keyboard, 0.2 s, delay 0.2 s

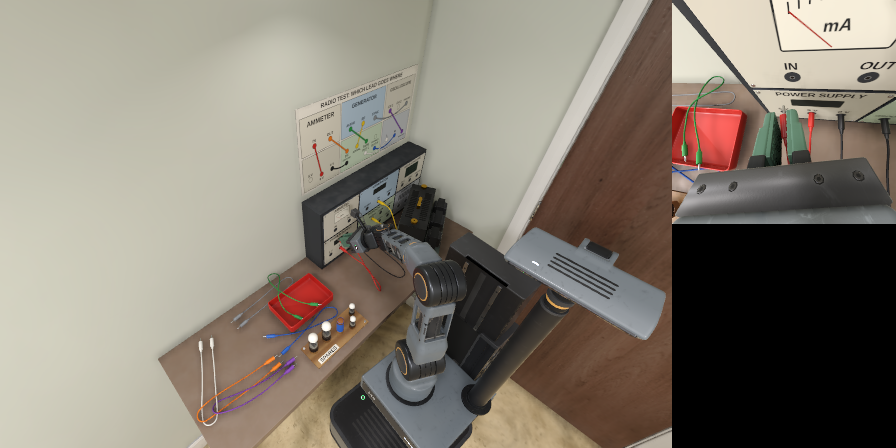R 44 869 845, -69 56 46, 55 -1 84, 11. Base. Camera 1039, 1 68 73, 100 -1 0

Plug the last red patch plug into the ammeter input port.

> a2 r3 w2 e3 x11
